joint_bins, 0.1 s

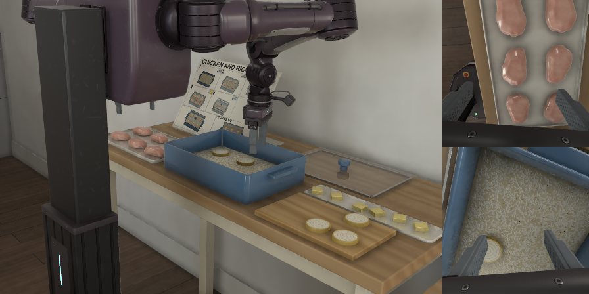R joints 94 27 -111 108 -70 -3 54, 413 -80 111, 1 0 -100, -91 -42 -1, 74. L joints 105 95 -115 123 -81 -7 18, 323 399 140, 1 0 -100, 98 -18 1, 110. Torso joints 857. Base. Camera -621 -1003 560, 66 68 -31, 73 -69 2

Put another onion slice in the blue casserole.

129 142 125 139 127 125 124 172 128 128 128 128 129 128 128 255 129 128 128 128
